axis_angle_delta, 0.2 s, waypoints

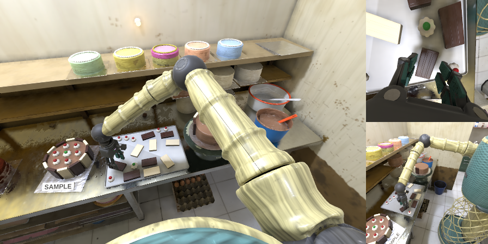R 710 162 881, 0 0 -100, -82 57 0, 54. Base. Camera 129 -27 1641, 69 -24 -69, -32 -95 0

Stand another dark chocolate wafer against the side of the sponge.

position: 0.0 0.0 -1.5
base: 0.0 0.0 0.0
